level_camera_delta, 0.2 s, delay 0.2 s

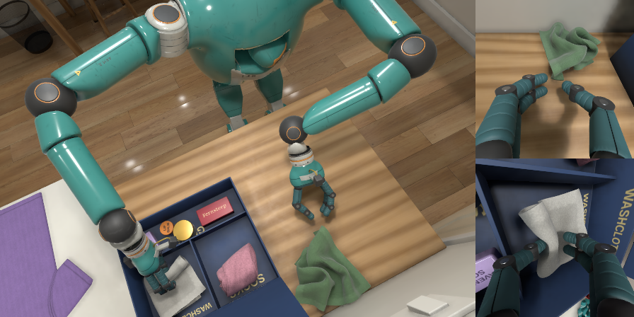R -264 801 2, 21 88 -43, 38 -48 -79, 26, tips 0 -22 146, 12 21 146, -12 21 147. L 139 794 166, 26 61 -75, -94 0 -33, 22, tips 0 20 145, 12 -19 147, -12 -19 146. Base. Camera 852, -9 92 38, 100 9 0

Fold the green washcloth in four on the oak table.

R501498498500500500499t500501500i500499500m500499500 L500500500500500500501t500500501i500500500m500499500
